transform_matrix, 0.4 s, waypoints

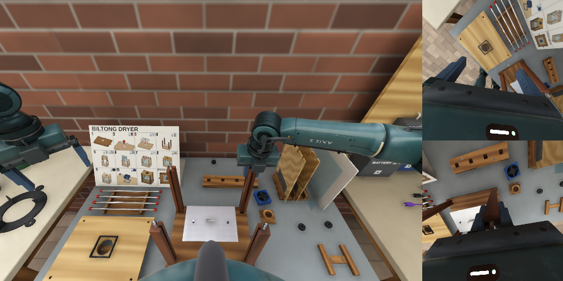R 468 -130 276, 15 0 -99, -2 -100 0, 26. L 390 389 372, 0 0 -100, 63 -77 0, 110. Base. Head 0 40. Camera 114 0 712, 77 0 -64, 0 -100 0
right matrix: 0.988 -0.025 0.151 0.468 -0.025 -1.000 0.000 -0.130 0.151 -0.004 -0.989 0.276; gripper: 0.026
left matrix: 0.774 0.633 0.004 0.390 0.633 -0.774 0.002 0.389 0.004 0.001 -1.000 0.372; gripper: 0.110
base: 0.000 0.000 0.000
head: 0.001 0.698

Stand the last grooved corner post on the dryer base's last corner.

right matrix: 0.988 -0.024 0.151 0.469 -0.025 -1.000 0.001 -0.131 0.151 -0.004 -0.989 0.266; gripper: 0.012
head: 0.003 0.698
